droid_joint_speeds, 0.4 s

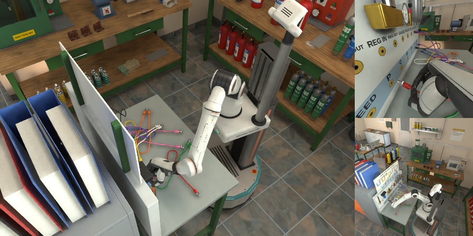R joints -40 39 98 133 -67 16, 679 262 61, 59 10 -80, 18 -98 1, 0, tips 24 55 154, 27 73 156, 9 64 89, -14 61 79, -31 59 72. Torso joints 540. Base. Camera 831 952 1409, -26 -58 -77, -92 39 1

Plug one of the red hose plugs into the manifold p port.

[0.01, 0.02, -0.02, 0.00, 0.00, -0.01, 1.00, 0.000, 0.000, 0.000, 0.000, 0.000, 0.000, 0.000, 0.000, 0.000, 0.000, 0.000, 0.000, 0.000, 0.000, 0.000, 0.000, 0.000, 0.000, 0.000]
